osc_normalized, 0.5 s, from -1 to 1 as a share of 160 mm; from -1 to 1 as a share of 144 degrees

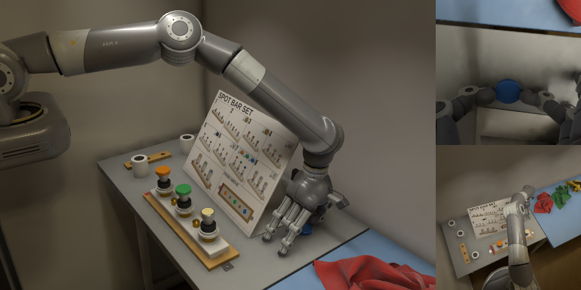R 662 -327 14, -2 7 -100, -99 -11 1, 34, tips 0 -31 158, 30 109 169, 0 27 160, -30 106 171. Camera 76 -922 664, 43 78 -45, 87 -49 -2

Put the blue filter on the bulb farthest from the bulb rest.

[-0.263, -0.130, 0.243, 0.024, 0.017, 0.006, 0.75, 0.000, 0.000, 0.000, 0.000, -0.032, 0.018, 0.000, 0.000, 0.000, 0.000, -0.038, 0.020]
